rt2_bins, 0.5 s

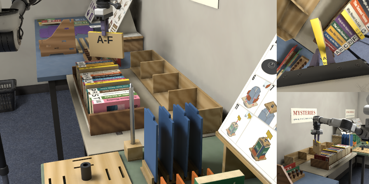R 684 230 247, 0 0 -100, -58 -81 0, 19. Base. Camera 355 -1510 630, 25 89 -37, 96 -28 -2

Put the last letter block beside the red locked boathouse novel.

0 95 145 130 129 129 202 232 128 128 128
